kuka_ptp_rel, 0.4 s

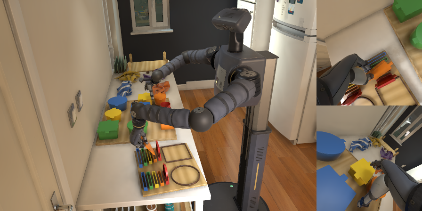R joints 53 67 -69 112 31 -104 119, 480 -449 121, 8 -15 -99, 22 -96 16, 96, tips 15 -18 120, 21 111 121, 4 112 122, -12 112 118, -28 110 98. L joints 81 40 -91 85 87 -74 54, 548 162 125, -54 -22 -81, -83 -5 56, 0, tips 15 -41 124, 22 -53 125, 7 -52 125, -10 -42 56, -22 -41 51. Torso joints 782. Base. Camera 563 1279 894, -7 -89 -45, -99 11 -5

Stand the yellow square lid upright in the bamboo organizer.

R: PTP_REL {A1 0.94, A2 0.74, A3 1.93, A4 -12.25, A5 10.06, A6 2.73, A7 1.96}
L: PTP_REL {A1 -0.01, A2 0.06, A3 0.00, A4 0.03, A5 0.01, A6 0.03, A7 -0.03}
